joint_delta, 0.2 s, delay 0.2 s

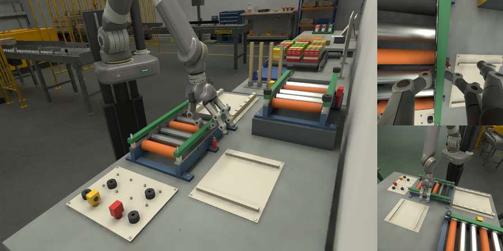R joints -13 36 8 113 -15 28 -12, 559 186 103, 11 7 -99, 85 51 13, 14, tips 0 -19 175, 30 94 176, 0 18 177, -30 94 177. Torso joints 875. Base. Camera 1299 -231 538, -81 38 -45, 46 89 -8

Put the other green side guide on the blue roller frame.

R500501500500500500500509t500494500i500500500m500505500r500500500
